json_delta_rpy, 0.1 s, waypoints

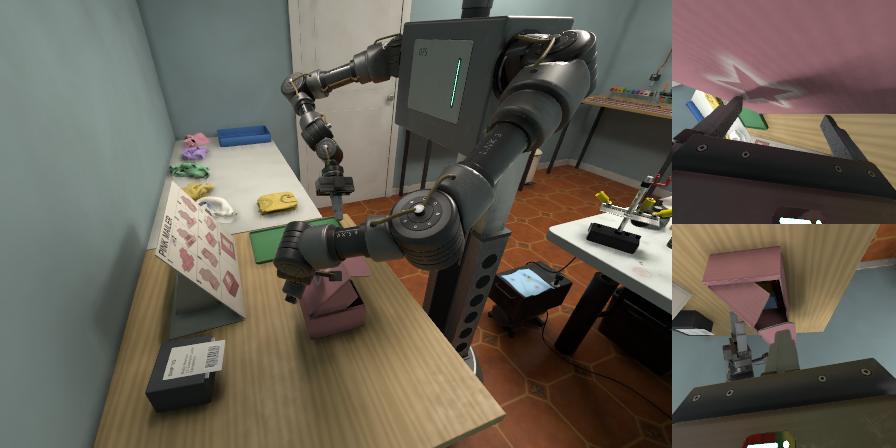R 360 -62 199, 11 68 -72, -99 -1 -16, 0. L 514 61 101, -16 -62 -76, 59 56 -58, 110. Base. Camera 645 684 667, -29 -80 -53, -94 35 0

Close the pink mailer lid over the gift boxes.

{"right": {"position": {"x": 3.6, "y": 108.5, "z": -4.0}, "rotation": {"roll": -6.4, "pitch": -7.7, "yaw": -1.3}}, "left": {"position": {"x": 0.4, "y": 1.5, "z": -1.0}, "rotation": {"roll": 0.6, "pitch": -0.8, "yaw": -0.4}}, "base": {"forward": -0.1, "left": 0.0, "turn_left": 0.0}}
